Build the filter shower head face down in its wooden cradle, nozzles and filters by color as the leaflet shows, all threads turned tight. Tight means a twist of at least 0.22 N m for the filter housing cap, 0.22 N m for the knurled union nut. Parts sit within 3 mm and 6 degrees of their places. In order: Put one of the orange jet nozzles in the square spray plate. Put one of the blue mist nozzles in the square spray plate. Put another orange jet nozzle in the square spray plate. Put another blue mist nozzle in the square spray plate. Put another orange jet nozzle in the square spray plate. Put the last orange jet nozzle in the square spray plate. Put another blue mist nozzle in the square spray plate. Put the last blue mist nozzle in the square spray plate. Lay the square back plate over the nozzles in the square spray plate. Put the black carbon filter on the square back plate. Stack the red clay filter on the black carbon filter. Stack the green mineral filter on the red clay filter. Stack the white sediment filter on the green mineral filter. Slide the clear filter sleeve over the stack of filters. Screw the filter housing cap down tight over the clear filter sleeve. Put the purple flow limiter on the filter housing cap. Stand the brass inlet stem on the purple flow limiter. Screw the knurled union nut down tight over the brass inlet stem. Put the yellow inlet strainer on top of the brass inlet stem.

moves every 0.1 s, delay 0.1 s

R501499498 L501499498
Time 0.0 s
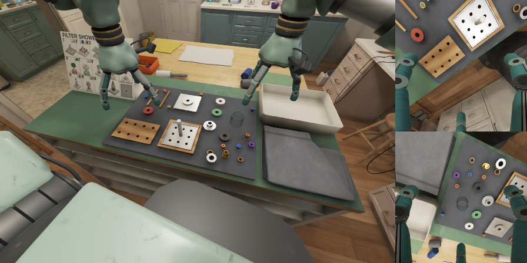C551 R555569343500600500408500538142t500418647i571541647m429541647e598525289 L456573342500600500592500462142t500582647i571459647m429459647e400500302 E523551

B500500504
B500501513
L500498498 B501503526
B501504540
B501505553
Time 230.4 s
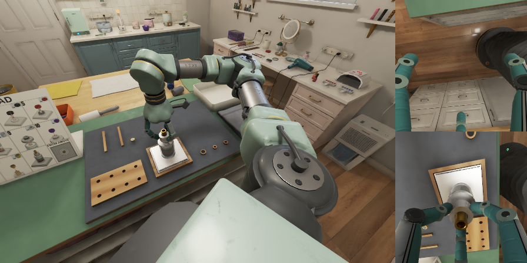C545 R474600343500600500469500405032t500476646i522512646m480511646e541552364 L383574213500600500563500578142t500582647i571459647m429459647e406501147 E449545

R501498499500570500500
R501498499500570500500
R501498499500566500500t500515493i482491491m517488490
R501498499500548500500
R501498499500527500500
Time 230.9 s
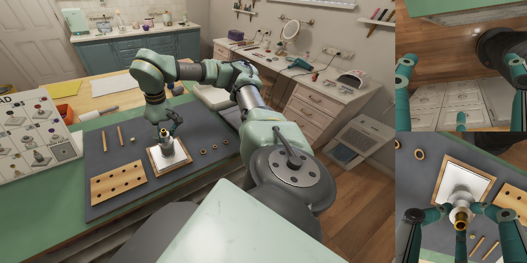C545 R474600343500600500404500472032t500476646i521512646m480511646e540556364 L383573213500600500563500578142t500582647i571459647m429459647e406501147 E449545

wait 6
R501497498
hold
hold
Rt500511495i486493494m513491493
R501497498500499500500t500504498i495497498m505497498
R501497498500497500500t500499500i501500500m499500500
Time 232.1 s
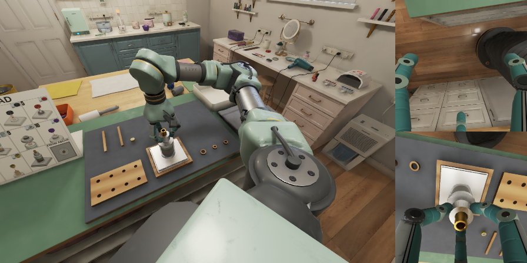C545 R474600343500600500401500487032t500476646i521513646m479511646e539558364 L383573213500600500563500578142t500582647i571459647m429459647e406501147 E449545

R501497498500492500500t500498500i502501500m499501500
R501498499500476500500t500497500i503502500m498501500
R501498499500459500500t500496500i504502500m498502500
R501499499500444500500t500497500i502501500m498502499
R501499499500436500500
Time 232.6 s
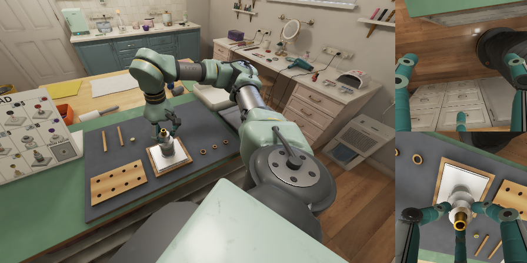C545 R474599343500600500406500466039t500472646i524514646m476513647e539556364 L383573213500600500563500578142t500582647i571459647m429459647e406501147 E449545

R501499500500433500500i501500500m498502500
R501499500500431500500t500499500
R501499500500431500500
R501499499500431500500
R501498499500431500500
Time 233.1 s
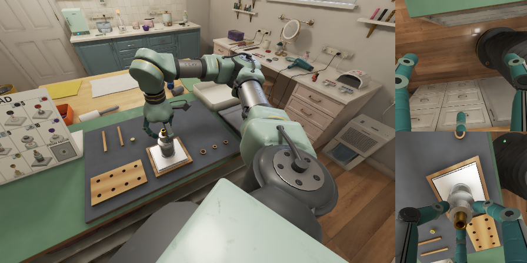C545 R474600343500600500472500404044t500470646i526515646m474515647e540551364 L383574213500600500563500578142t500582647i571459647m429459647e406501147 E449545

R501499499500431500500
R501499499500431500500
R501499499500431500500
R501498499500432500500
R501498500500432500500
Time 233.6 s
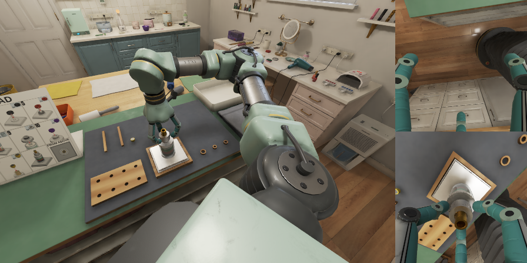C545 R474600343500600500564500423044t500470646i526515646m474515647e541547364 L383574213500600500563500578142t500582647i571459647m429459647e406501147 E449545

R501498500499431501500
R501499500499431500500
R501499500500431500500
R501499499500431500500
R501499499500431501500
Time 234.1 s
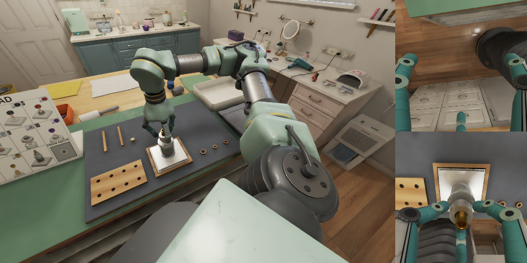C545 R474600343500600500600500509044t500470646i526515646m474515647e542543364 L383573213500600500563500578142t500582647i571459647m429459647e406501147 E449545

R501499499500431500500
R501499499500431500500
R501499499500431500500
R501499499500431500500e498487498
R501498499500431500500
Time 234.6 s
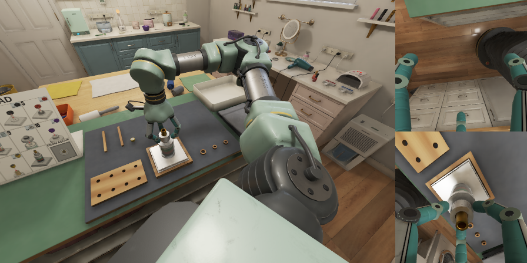C545 R474600343500600500548500588044t500470646i526515646m474515647e542540363 L383573213500600500563500578142t500582647i571459647m429459647e406501147 E449545

R501498500500431501500
R501498499500431500500
R501499500500432500500
R500499499500435500500
R500499499500453500500
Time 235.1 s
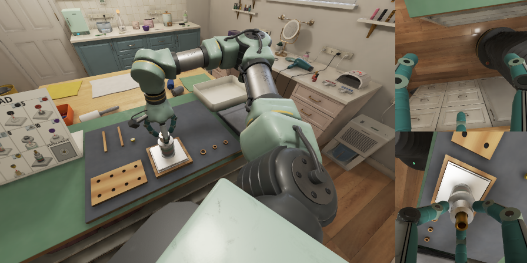C545 R475600343500600500455500589044t500470646i526515646m474515647e542536362 L383574213500600500563500578142t500582647i571459647m429459647e406502147 E449545

R501499499500474500500
hold
hold
R501499500
R501499500500500500500
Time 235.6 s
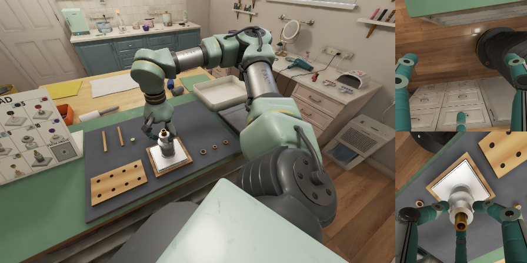C545 R474600343500600500423500563044t500470646i526515646m474515647e542534362 L383574213500600500563500578142t500582647i571459647m429459647e406502147 E449545

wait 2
Rt500505500i496498500m504497500
R501499499500501500500
R501499499500502500500t500505500m505497500
R501498499500505500500t500505500i496498500m505498500
R501498499500517500500t500505500m501500500
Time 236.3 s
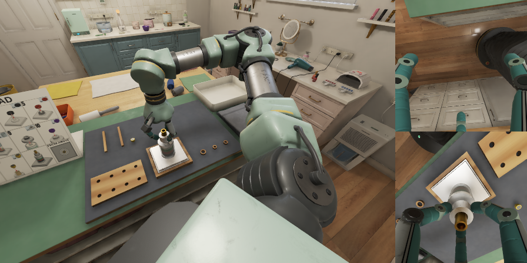C545 R475600343500600500423500564036t500475647i523513646m477513647e542535362 L383574213500600500563500578142t500582647i571459647m429459647e406502147 E449545

R500499499500532500500t500504498i495497498m506496497
R500499500500549500500t500513494i484491492m518489491
R500499500500560500500t500517492i478488488m523485487
R500499500500567500500i479490489
R500498499500570500500m521486488
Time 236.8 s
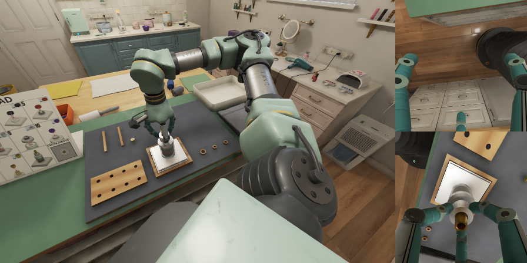C545 R474600343500600500469500595032t500477646i521511646m479513646e542536362 L383574213500600500563500578142t500582647i571459647m429459647e406502147 E449545

R501498499500571500500
R501498500501570500500t500517492i478490489m522485487
R501498500501570500500t500520490i475489486m525483484
R501498500501570500500t500522489i473487484m527481482
R501498500500571500500t500523488i472487483m529481481
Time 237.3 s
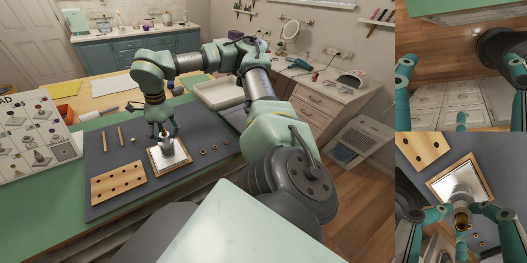C545 R474600343500600500562500578031t500477646i521511645m479513646e542540363 L383574213500600500563500578142t500582647i571459647m429459647e406502147 E449545

R501498500500571501500e499508501
R501498500500571500500
R501498499500570500500
R502498499500570500500
R502498499501570500500
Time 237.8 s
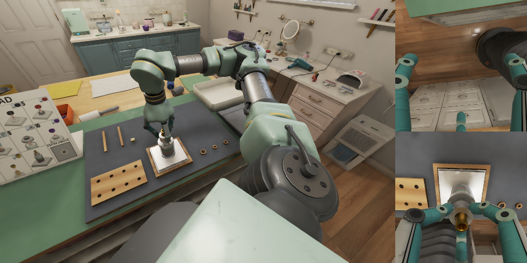C545 R474600343500600500600500490031t500477646i520511645m479513646e542544364 L383574213500600500563500578142t500582647i571459647m429459647e406502147 E449545

R502498499501571500500
R501498499500571500500m528480480
R501498499500571500500
R501498499500570500500
R501498499500570500500t500517492i478491489m522483487
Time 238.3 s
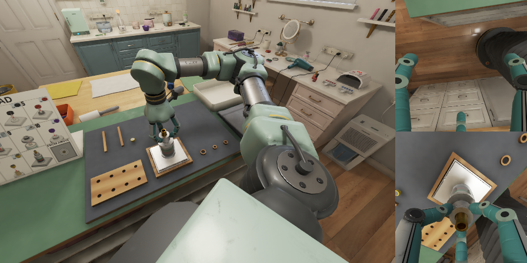C545 R475600343500600500546500411031t500477646i520511645m479513646e542548364 L383574213500600500563500578142t500582647i571459647m429459647e406502147 E449545

R501498499500567500500t500516493i480492490m520484488e496507500
R501498499500549500500
Rt500518491i477491488m523482486
Rt500521490i473490486m525480484
Rt500523488i470489483m527478481
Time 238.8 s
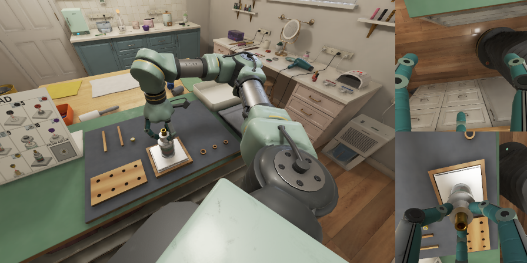C545 R475600343500600500477500403031t500477646i521510645m480514646e541551364 L383573213500600500563500578142t500582647i571459647m429459647e406501147 E449545

Ri470490483
Rm526477481
R501498499500505500500
R501499499500512500500
R501499499501518500500
R501499499501521500500
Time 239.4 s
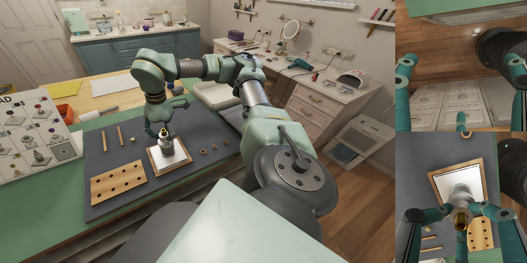C545 R475600343500600499470499405031t500477646i521510645m480514646e541551364 L383573213500600500563500578142t500582647i571459647m429459647e406501147 E449545

R501499499500519500500i470491483m525476481
hold
Ri469493483m525475481
hold
hold
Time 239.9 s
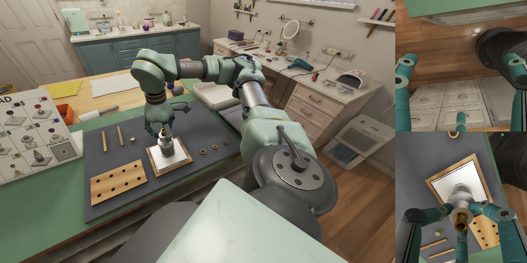C545 R474600343500600500453499412031t500477646i521510645m480514646e541553364 L383573213500600500563500578142t500582647i571459647m429459647e406501147 E449545

Rm524474481
hold
R502500499
Ri469494484m524473481
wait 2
R501499500500502499500t500512495i485495494m514488493
Rt500501500i500499500m501500500
R501498500t500498500i501501500m499501500
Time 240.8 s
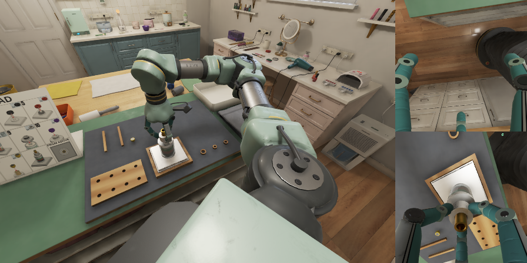C545 R475600343500600500453499412031t500477646i521510645m480514646e541553364 L383573213500600500563500578142t500582647i571459647m429459647e406501147 E449545

R501496499t500497500i502502500m498500500
R501491499t500497500i502502500m497500500
R500484499t500497500i503502500m497500500
R494475500i502501500
R485471500500499500500t500498500i501502500m498501500
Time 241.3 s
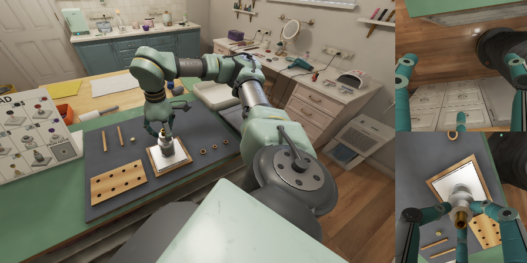C545 R475598343500600500451500413039t500473646i524511646m476516647e541551364 L383573213500600500563500578142t500582647i571459647m429459647e406501147 E449545

R468481500501494500500t500498500i501502500m498500500
R453497501501488500500t500498500i501503501
R443514504501484500500t500498500
R441524509500482500500
R444530516500482500500i501501500
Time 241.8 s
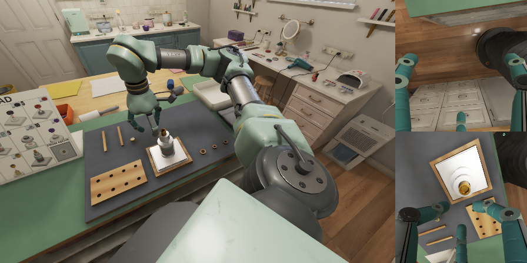C545 R461593344501600500461500408044t500470646i526515646m474516647e527547364 L383573213500600500563500578142t500582647i571459647m429459647e406501148 E449545

R448531524500481501500
R453532532501481501500
R458532538501481501500
R464535540501482501500
R469540538501483501500
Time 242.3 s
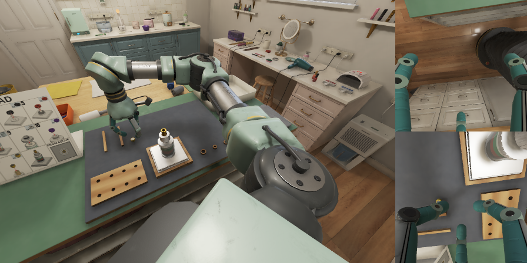C545 R440606353501600500486500401046t500469646i527515646m474516647e509551360 L383573213500600500563500578142t500582647i571459647m429459647e406501147 E449545

R478541529501488501500
R486539519
R494527510
hold
R501504501
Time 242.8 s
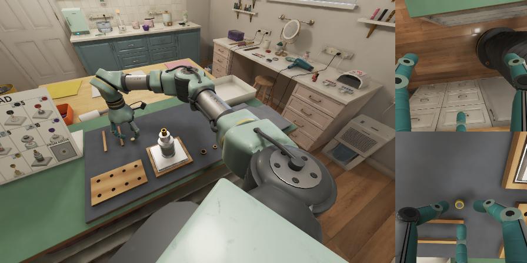C545 R430622364501600500502500400046t500469646i527515646m474516647e500559356 L383573213500600500563500578142t500582647i571459647m429459647e407501147 E449545

hold
hold
hold
R501502499t500504500i496498500m504497500
R501506499
R501512498t500504500i496498500m504497500
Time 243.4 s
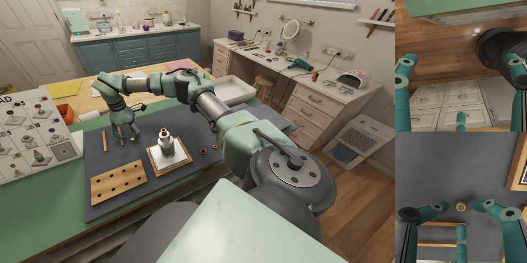C545 R430623365501600501501501400044t500470646i527515646m474516647e500560357 L383573213500600500563500578142t500582647i571459647m429459647e406501147 E449545

R501514499t500504500i496498500m504497500
R501514499t500504500i496498500m504498500
R501511500t500504500i496498500m503498500
R501507500t500505498i493496497m508495497
Rt500501500i499499500m501499500
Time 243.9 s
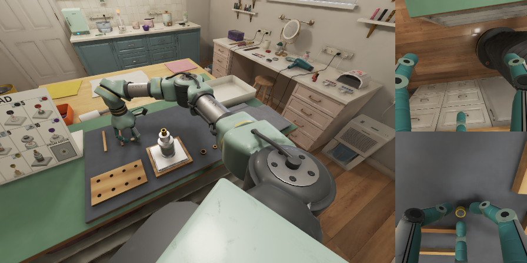C545 R430629365501600501502501400031t500477646i520512646m480512647e500563356 L383573213500600500563500578142t500582647i571459647m429459647e406501147 E449545

Rt500506498i492495497m508495496
Rt500499501i502501501m497502501
Rt500499501i502501501
hold
hold
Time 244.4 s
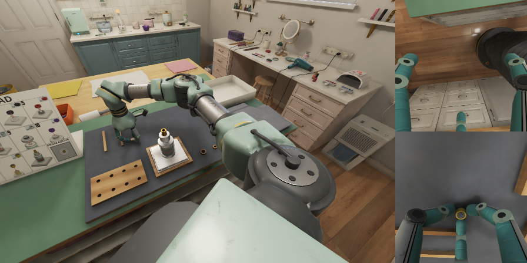C545 R430630365501600501502501400023t500479646i517510645m483510645e500564356 L383573213500600500563500578142t500582647i571459647m429459647e406501147 E449545

Rt500504501i497498501m503498501
R502500499t500504500
Rt500505500i496498500m504498500
Rt500506500i495497500m505497500
Ri495497500m505497500
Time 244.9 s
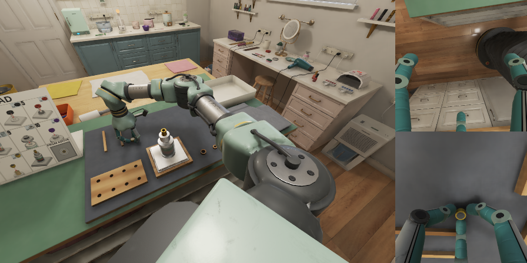C545 R430630365501600501501501400020t500482647i516509647m484509647e500564356 L383573213500600500563500578142t500582647i571459647m429459647e406501147 E449545

R501498500t500505500i495497500m505497500
R501496500t500502498i497498498m503498498
R501491500500498500500t500506496i493496495m507496495
R503480499500492500500t500509495i489494493m511494493
R505467497500485500500m512494494
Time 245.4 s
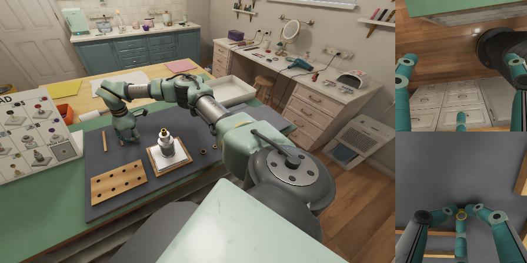C545 R430629365501600501502501400014t500485647i513508647m487508647e500564356 L383573213500600500563500578142t500582647i571459647m429459647e406501147 E449545

R510458495500480500500i489494494m511494494
R515455492500477500500
R522457489499476500500
R527460488499476500500
R532464485499476500500
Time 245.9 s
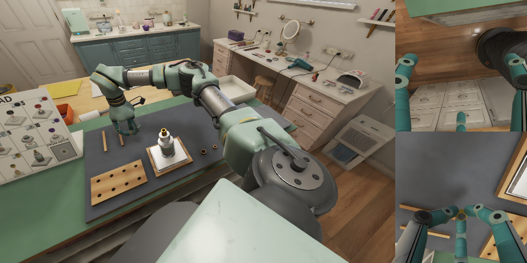C545 R434615363500600501528501404013t500486646i513507646m487507646e505554359 L383573213500600500563500578142t500582647i571459647m429459647e407501147 E449545

R535468484500476500500
R537471482500476500500
R538472481500476500500
R538473481500475500500
R539473481499475499500
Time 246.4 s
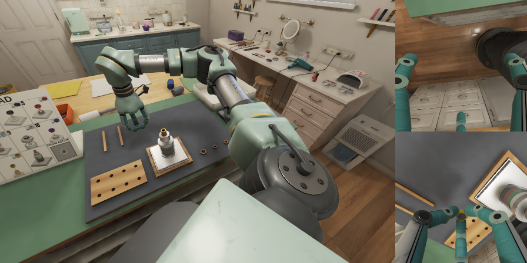C545 R447602356499600501558501419013t500486646i513507646m487507646e518545362 L383573213500600500563500578142t500582647i571459647m429459647e406501147 E449545

R539474481499475499500
R539474481499476499500
R539475481500476500500
R539477481500476500500
R538484481500477500500
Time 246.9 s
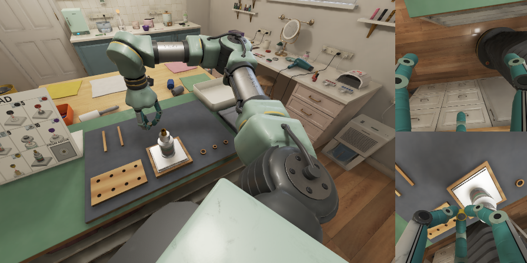C545 R462591349500600501583501444013t500486646i513507646m487507646e532538363 L383573213500600500563500578142t500582647i571459647m429459647e406501147 E449545

R534492483500479500500
R524497488500485499500
hold
hold
R501499499499500500500
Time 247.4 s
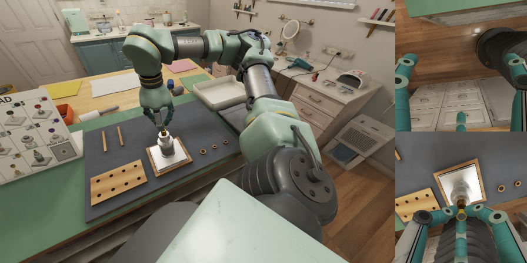C545 R474588343499600501595501468013t500486646i513507646m487507646e542536363 L383573213500600500563500578142t500582647i571459647m429459647e406501147 E449545

hold
hold
R501503500
R501508501
R501512501
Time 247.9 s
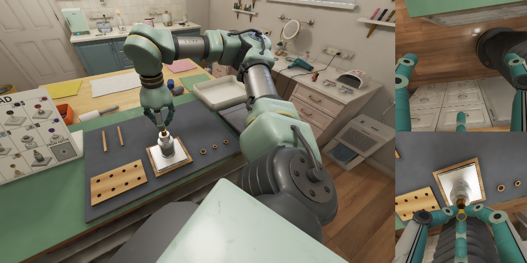C545 R475588343500600500595500468013t500486646i513507646m487507646e542537363 L383573213500600500563500578142t500582647i571459647m429459647e406501147 E449545

R501512500
hold
R501503499
hold
hold
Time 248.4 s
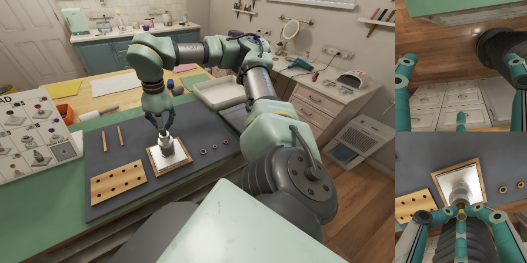C545 R474592343500600500595500468013t500486646i513507646m487507646e542539363 L383573213500600500563500578142t500582647i571459647m429459647e406501147 E449545

Rt500506497i492495496m509496495
R500498500t500502499i497498499m503499499
R500497500t500499500i501500500m499500500
R501495500t500498500i502501500m498501500
R501490499t500497500i503502500m497501500
R503485500t500496500i503502500m497502500
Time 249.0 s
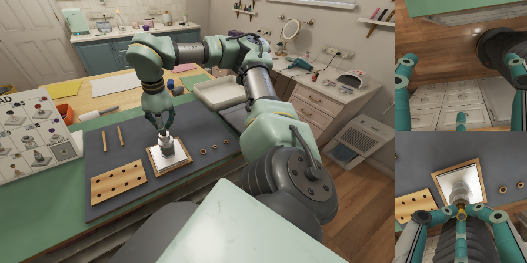C545 R474592343500600500595500468016t500485646i514508647m485508647e542539363 L383573213500600500563500578142t500582647i571459647m429459647e406501147 E449545

R514478503t500488500i510506500m490506500
R528473508t500481500i516509500m484510500
R544467513t500482500i515509500m485509500
R553465516
R553467516
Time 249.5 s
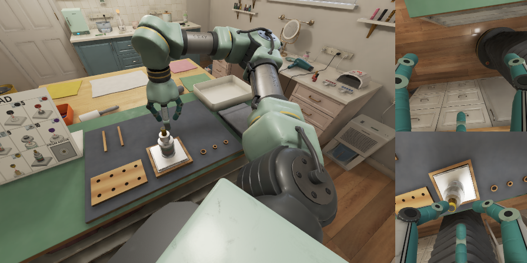C545 R481583346499600500595501467049t500467647i528516647m472516647e550535362 L383573213500600500563500578142t500582647i571459647m429459647e406501147 E449545

R546473514
R530483509
hold
hold
hold
